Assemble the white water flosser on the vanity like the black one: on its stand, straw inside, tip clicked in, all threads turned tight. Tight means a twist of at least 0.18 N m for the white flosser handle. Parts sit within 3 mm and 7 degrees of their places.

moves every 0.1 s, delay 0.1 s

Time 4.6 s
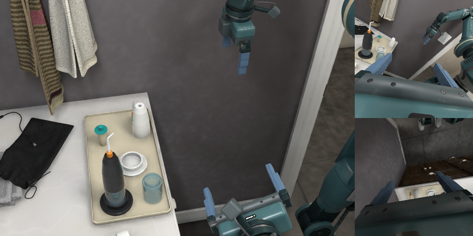C545 R542687495499600500524500403110e588593539 L533669382488521597592465519110e609686330

hold
B502502498
B507506494
B513512489
B520518484
B526524478
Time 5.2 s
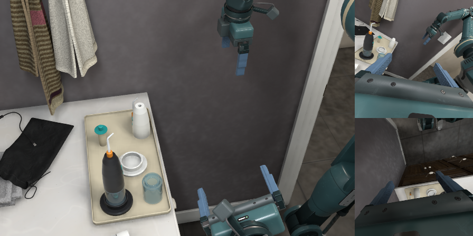C545 R540687493499600500522500402110e588593537 L529669381490521597592465517110e606686328

B531528474
B535531471
B538533469
B539535467
B539535467
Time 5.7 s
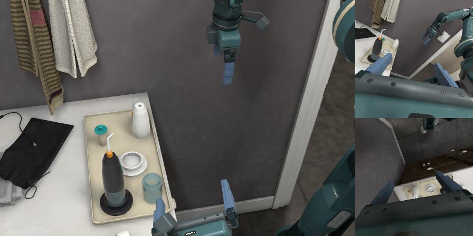C545 R532687485499600500512500401110e585593524 L510669374500521598593465507110e582686314

B539534468
B537532470
B534530472
B529526475
B523521480
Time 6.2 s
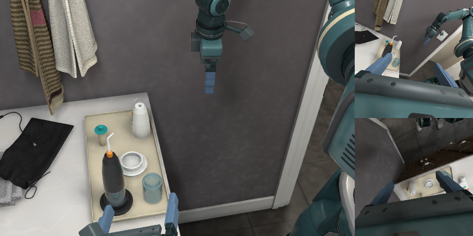C545 R523687476499600500500500400110e579593509 L488669369511521597594465497110e552686301

B516515486
B510509491
hold
hold
hold
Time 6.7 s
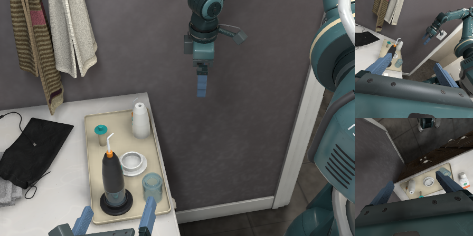C545 R520687474500600500496500400110e577593504 L481669368515521597593465493110e540686297

hold
hold
R500501500
R500505500e500505500 L500505500e500505500
R500513500e500514500 L500513500e500514500
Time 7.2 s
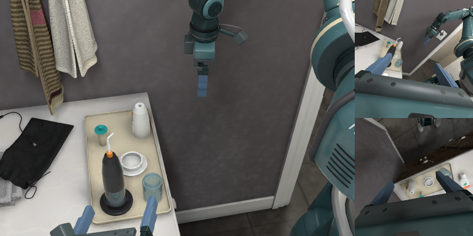C545 R520688474499600500497500400110e577593504 L481669368515521597594465493110e540686297

R500521500e500521500 L500522500e500521500
R500526500e498524500 L500526500e501524500
R500527500e497523500 L500526500e501523500
R500524500e498522500 L500524500e501522500
R500521500e500521500 L500522500e500521500
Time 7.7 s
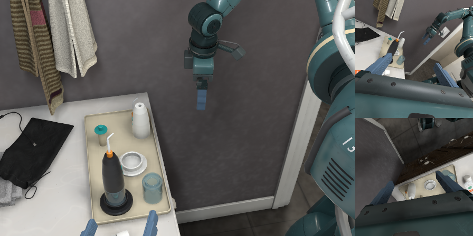C545 R520700474500600500497500400110e576603504 L481681368515521597593465493110e541696297

R500517500e502520500 L500518500e499520500
R500511500e504516500 L500511500e498515500
hold
hold
L500499500
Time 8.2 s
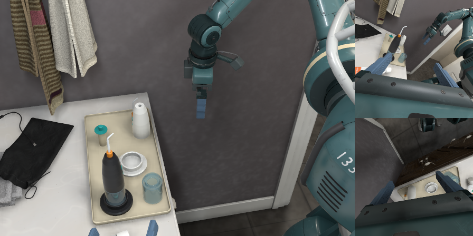C545 R520706474499600500497500400110e577612504 L481687368515521597593465493110e540705297

hold
hold
hold
R500500502500498500500
R501501506500496501500
R501501510501493502500
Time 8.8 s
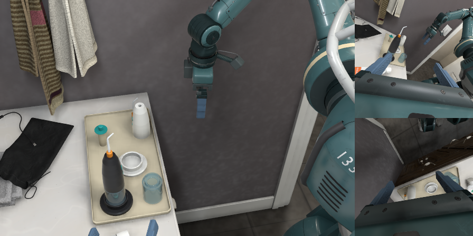C545 R520706475499600500498500400110e577612504 L481687368515521597593465493110e540704297

R502502514501489502500
R502503517501486503500
R503506519501483503500
R505508520502480503500
R505510520502477503500e519523519
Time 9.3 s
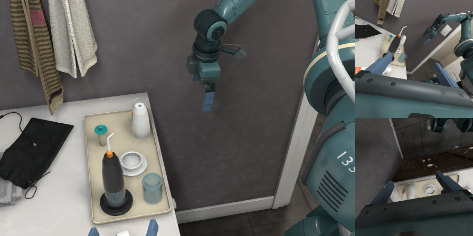C545 R521708483494600501523502403110e583617510 L481687368515521597593465493110e540704297

R505512518502474504500e520528520
R505516516503470504500e519531520
R504518512504468505500e517533518
R501521508504465505500e514537517
R499523502505462505500e511542516
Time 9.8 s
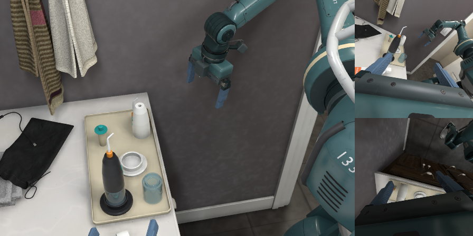C545 R524716492486599501568511427110e593631520 L481687368515521597593465493110e540704297

R497524496506460506500e509546514
R494524489507458507500e504548511
R490522483508457508500e498548507
R487521477509455508500e493548505
R483518470510454510500e489549501
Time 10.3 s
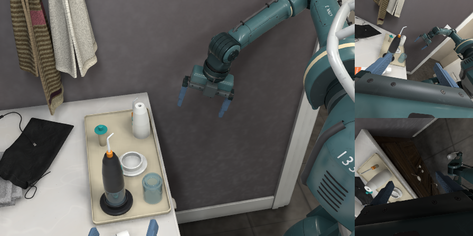C545 R520728487474597498597526495110e597655527 L481687368515521597594465493110e540704297

R481514466511455511500e484545497
R480509461512456512500e480542494
R479504459513457513500e477536492
R479500456514458514500e475533490
R480496456515460515500e474529488
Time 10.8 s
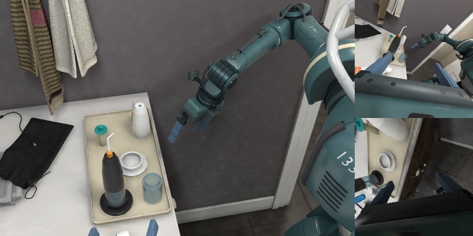C545 R510734467459591492561534571110e588679525 L481688368515521597593465493110e540705297

R481493456514463515500e474526486
R483491458514467515500e475521487
R486489461513470515500
R489488464513474514500
R491488469511478512500
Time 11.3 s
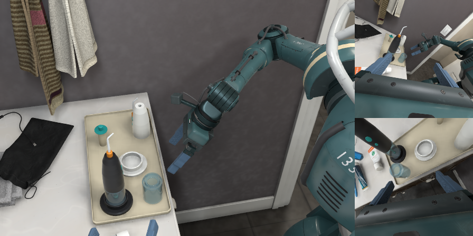C545 R501729445443581484499518598110e574691518 L481687368515521597593465493110e540705297

R493489474510482511500
R495491480507486509500
R497493485505490506500
R498496491503494503500
R499498496
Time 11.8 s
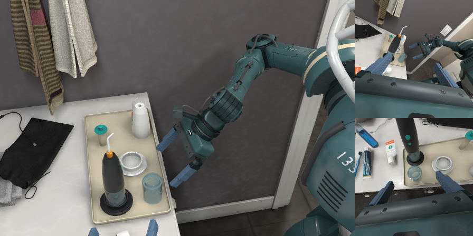C545 R498725434436574479470501595110e566695512 L481687368515521597593465493110e540705297

hold
hold
R500503501
R500506502500500501497
R500506502
R500505501500501500485
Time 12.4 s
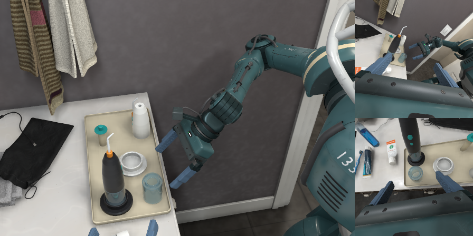C545 R497725434435573479469500595110e566696512 L481687368515521597593465493110e540705297

R500504501500501500500
R499504500500501501483
R499504500
R498505500500500500487
R497506499
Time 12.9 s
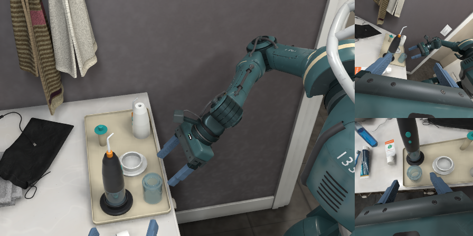C545 R497728434434573480471500596081e566697512 L481687368515521597593465493110e540705297

R496507498
R496505499
R498502500
hold
R500500500
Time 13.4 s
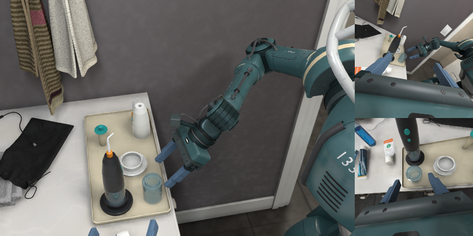C545 R496730434435573480470500595073e566698511 L481687368515521597593465493110e540705297

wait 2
R495506499500500500495
R491513497500500500489
R486519495500500499500
R484521495
R487518496
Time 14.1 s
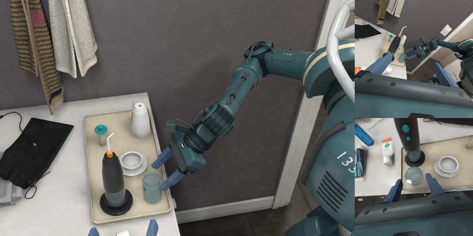C545 R492735433435573480470500596062e564700509 L481687368515521597593465493110e540705297

R491513497
R495507498
R498504499
hold
hold
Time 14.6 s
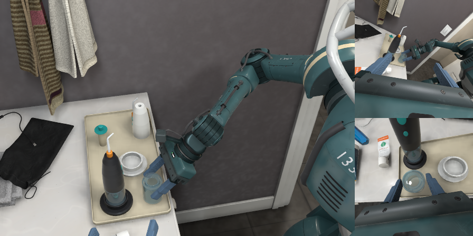C545 R487741431435573480470500596062e563703506 L481687368515521597593465493110e540705297

R500500500501501500487
hold
R499500500500500500500
hold
R500500500
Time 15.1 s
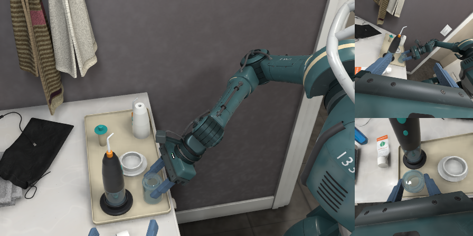C545 R487741431435574481471499596052e562704506 L481687368515521597593465493110e540705297

R500500500500500500496
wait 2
R500493500
R499486501
R496479506500503500500
R492474513500507500500
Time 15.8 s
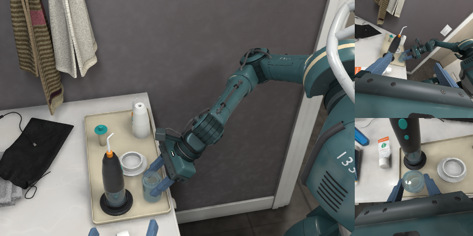C545 R487739431435574481471500596051e562702506 L481687368515521597593465493110e540705297

R485474526500512500500
R478477537501516500500
R473488544501518500500
R473499544500516500500
R478507537500511500500
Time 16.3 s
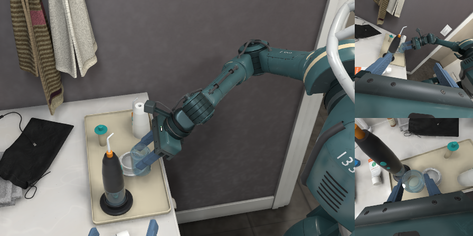C545 R478727446433574496493499600051e560697508 L481687368515521597593465493110e540705297

R483510527
R491512513
R498511504
R501508500
R501504500
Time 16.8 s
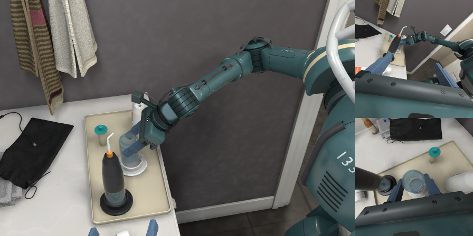C545 R471732458433574503503499600051e562696510 L481687368515521597593465493110e540705297

R500502500
hold
hold
hold
R501500500500500501500
R502502500
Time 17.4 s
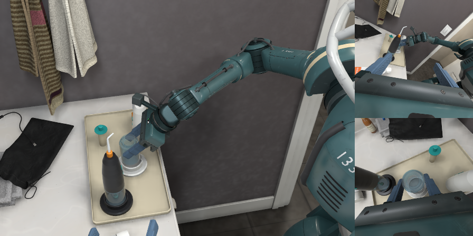C545 R471734458433574503503499600051e562697510 L481687368515521597593465493110e540705297

R502504500
R501506500
R500507500
R500508500
R500507500
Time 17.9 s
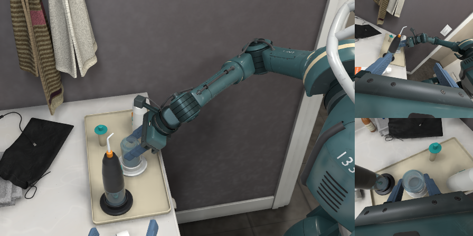C545 R472736458432573503503499600051e563698510 L481687368515521597593465493110e540705297

R500506500
R500504500
R500503500
hold
hold
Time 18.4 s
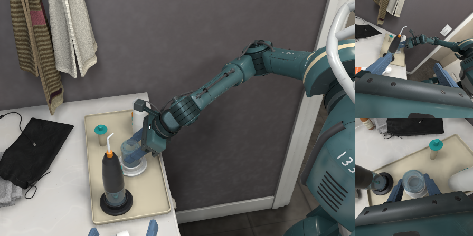C545 R472739458432573503503499600051e563699509 L481687368515521597593465493110e540705297

R500501500500500500515
hold
hold
hold
R501499500 L500501501
